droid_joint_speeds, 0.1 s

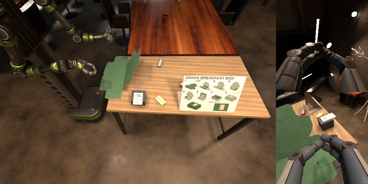R joints -7 -33 132 42 -31 70, 475 -179 1047, 88 -22 -42, -30 -95 -14, 0, tips 0 -3 145, 12 5 146, -12 6 146. L joints 14 11 77 104 -98 -82, 553 143 1176, 15 -58 80, -4 -82 -58, 0, tips 0 2 144, 12 -6 146, -12 -6 146. Torso joints 707. Base. Camera 937 -890 1817, -11 56 -82, 99 8 -7

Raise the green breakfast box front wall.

[-0.04, 0.02, -0.01, -0.08, 0.01, 0.08, 1.00, 0.000, 0.000, 0.000, 0.000, 0.000, 0.000, 0.000, 0.000, 0.000, 0.01, 0.03, -0.05, 0.00, -0.02, -0.01, 1.00, 0.000, 0.000, 0.000, 0.000, 0.000, 0.000, 0.000, 0.000, 0.000, 0.000, 0.000, 0.000, 0.00]
